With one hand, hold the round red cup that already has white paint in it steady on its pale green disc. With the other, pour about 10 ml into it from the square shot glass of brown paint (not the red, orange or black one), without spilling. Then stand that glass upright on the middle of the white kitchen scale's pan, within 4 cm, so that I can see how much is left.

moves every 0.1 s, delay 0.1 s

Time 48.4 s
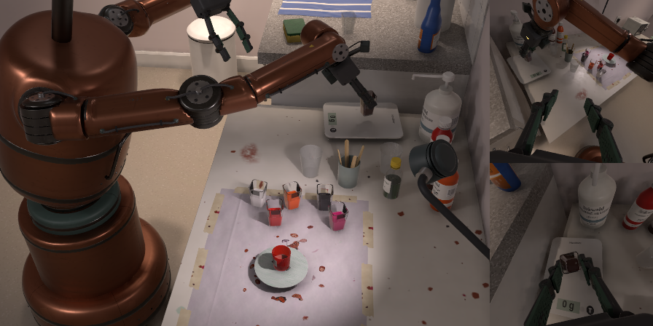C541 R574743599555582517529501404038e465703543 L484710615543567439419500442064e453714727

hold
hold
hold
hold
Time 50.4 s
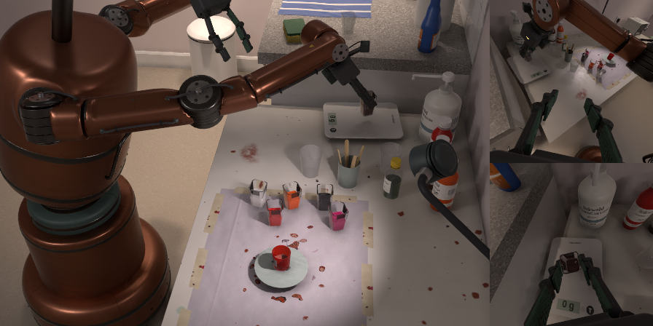C541 R574743599555582517529501404038e465703543 L484710615543567439419500442064e453714727

hold
hold
hold
hold
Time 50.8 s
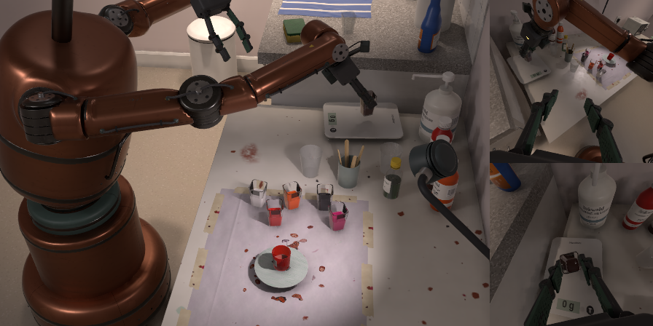C541 R574743599555582517529501404038e465703543 L484710615543567439419500442064e453714727

hold
hold
hold
hold
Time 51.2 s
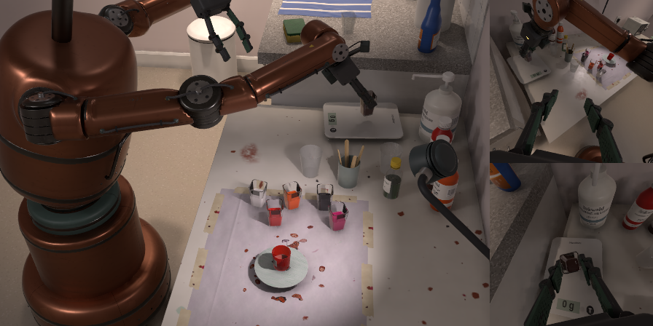C541 R574743599555582517529501404038e465703543 L484710615543567439419500442064e453714727

hold
hold
hold
hold
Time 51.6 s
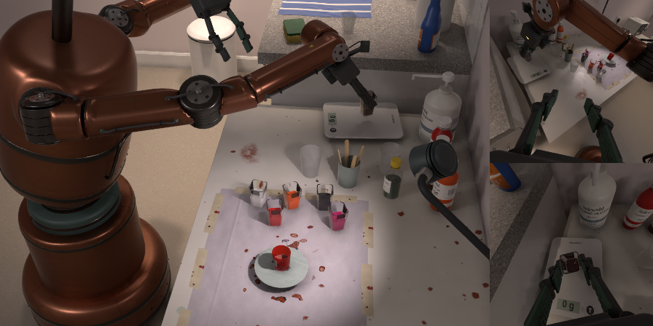C541 R574743599555582517529501404038e465703543 L484710615543567439419500442064e453714727

R500505500
R500511500
R500515500
R500514500
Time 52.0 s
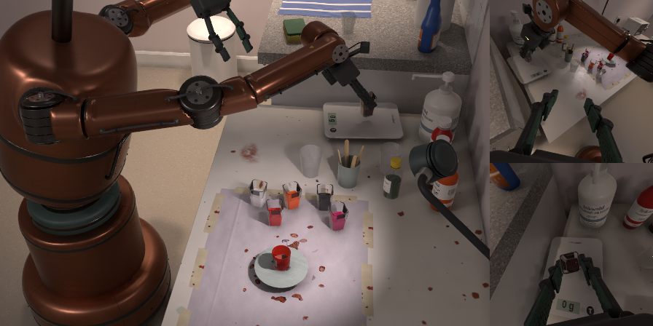C541 R574744599554582517529501404038e465704543 L484710615543567439419500442064e453714727

R499511500
R499508500
hold
hold
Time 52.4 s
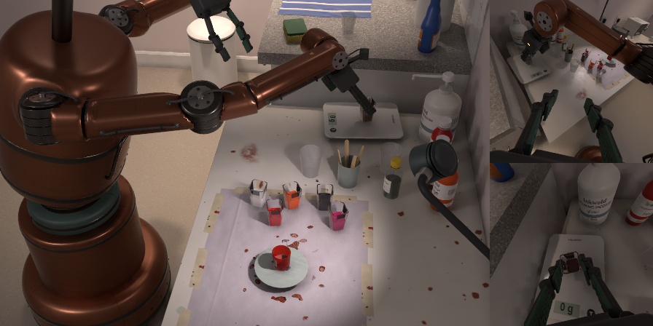C541 R574749600555582517529501404038e465707542 L484710615543567439419500442064e453714727

hold
hold
hold
hold
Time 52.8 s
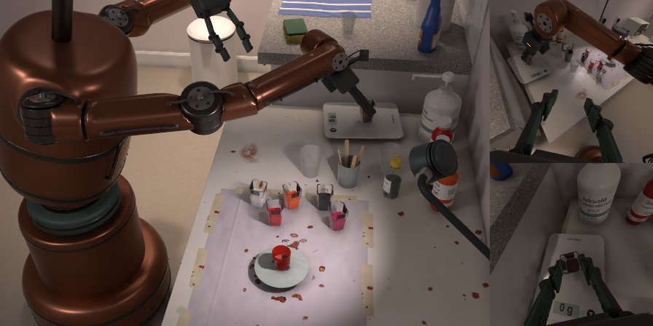C541 R574749600555582517529501404038e465707542 L484710615543567439419500442064e453714727

hold
hold
R500500500500500500524
hold
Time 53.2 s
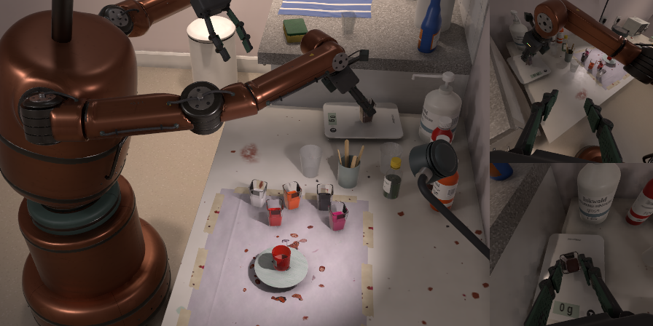C541 R574749600555582517529501404038e465707542 L484710615543567439419500442064e453714727

hold
hold
hold
hold
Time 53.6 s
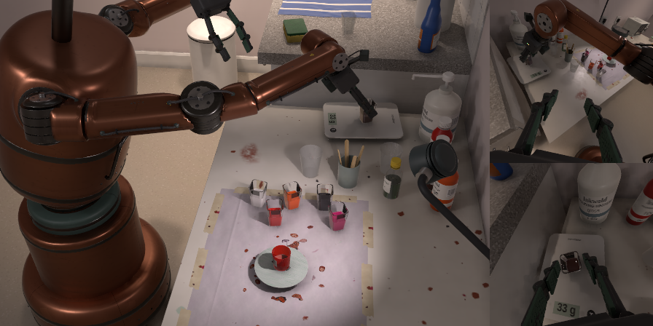C541 R574749600554582517529501404059e465707542 L484710615543567439419500442064e453714727

hold
R497496499
R493490498500500500503
R487481496e499500483
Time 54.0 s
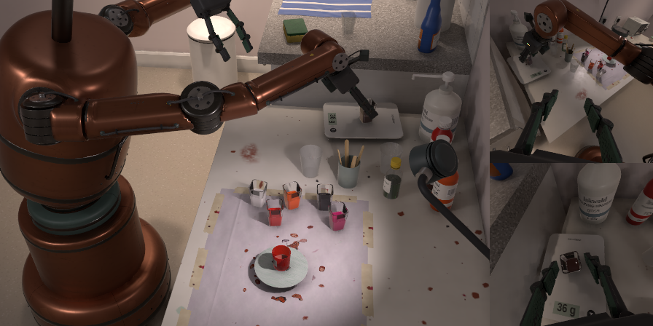C541 R574749600554582517529501404062e465707542 L484710615543567439419500442064e453714727

R481471494500500500506
R475462493
R470455492
R469455492
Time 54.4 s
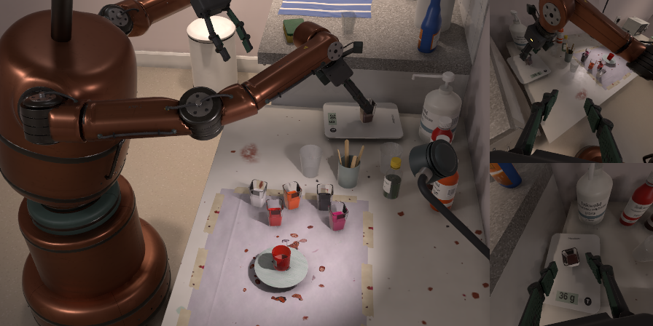C541 R569740598555582517529500404068e465706534 L484710615543567439419500442064e453714727

R471457492
R475463494
R479469495500500501503
R484477496500500501503
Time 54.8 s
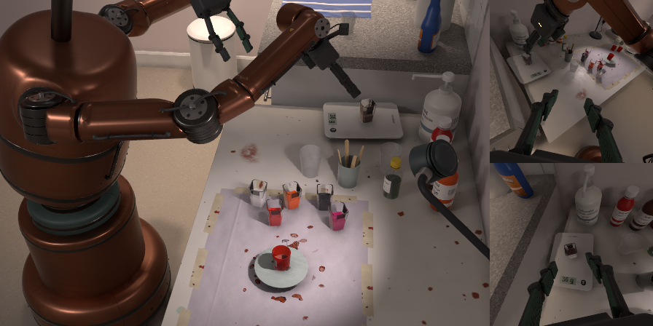C541 R559726595555582517529500404068e464700525 L484710615543567439419500442064e453714727

R489483497
R493489498
hold
hold
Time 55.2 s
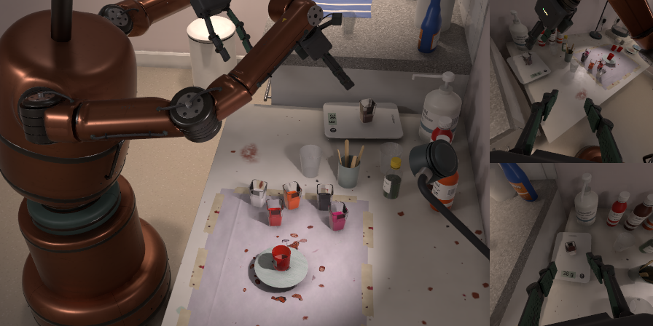C541 R554719593555582517529501404071e464697522 L484710615543567439419500442064e453714727

hold
hold
hold
hold
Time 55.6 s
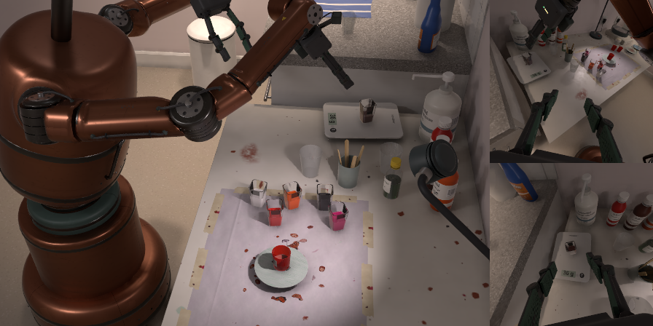C541 R554718593555582517529501404071e463697522 L484710615543567439419500442064e453714727

hold
hold
hold
hold
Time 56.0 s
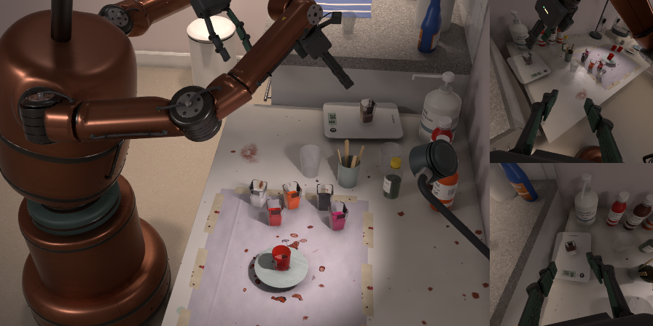C541 R554718593555582517529501404071e464697522 L484710615543567439419500442064e453714727

hold
hold
hold
hold
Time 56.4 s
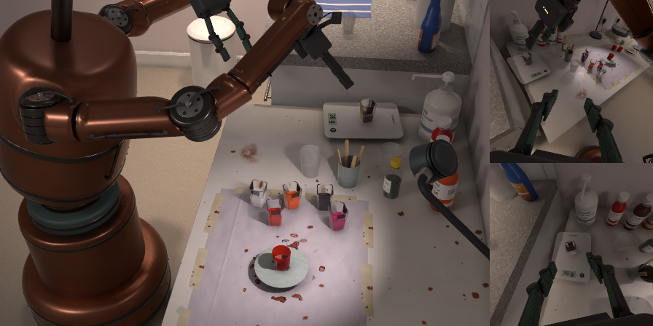C541 R554719593555582517529501404071e464697522 L484710615543567439419500442064e453714727

hold
hold
hold
hold
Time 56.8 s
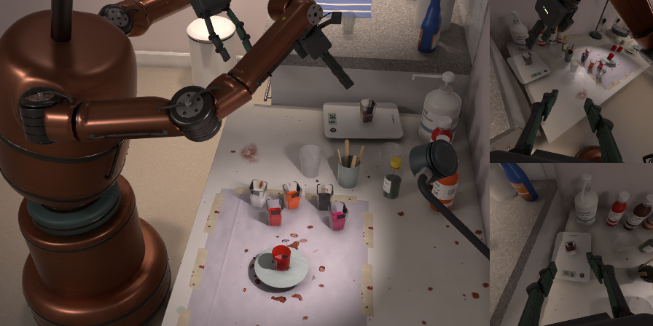C541 R554719593555582517529501404071e464697522 L484710615543567439419500442064e453714727

done
